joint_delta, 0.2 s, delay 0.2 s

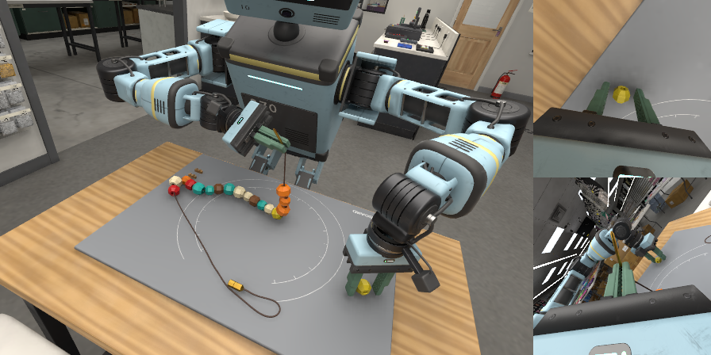R joints 114 25 -91 119 -12 -20 -47, 455 143 201, 28 96 1, 74 -21 -64, 4. L joints 135 56 -112 89 97 -79 62, 556 382 18, -1 1 -100, 51 -86 -1, 44. Torso joints 327. Base. Camera 961 307 475, -78 -29 -56, -42 90 11

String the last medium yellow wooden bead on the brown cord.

R500500500500500500500497 L502500502500501496502456 B500500500
